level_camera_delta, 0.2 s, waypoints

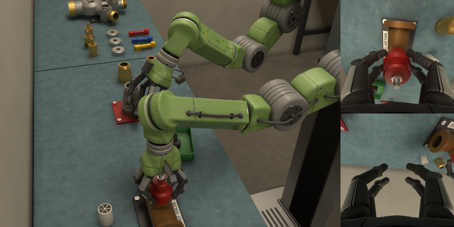R -85 664 900, -50 82 -27, 46 0 -89, 39, tips 19 -28 146, 18 28 146, -18 27 147, -18 -28 147. L -17 749 662, 0 100 1, -95 1 -32, 41, tips 21 28 146, 18 -30 146, -18 -31 146, -18 32 146. Base. Camera 869, 1 61 80, 100 -1 0

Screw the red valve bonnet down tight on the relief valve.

R501501500500499500501t500500500i500499500m500500500r500500500 L500480500500501500533t497518501i500485500m500485500r500515500 B500500500
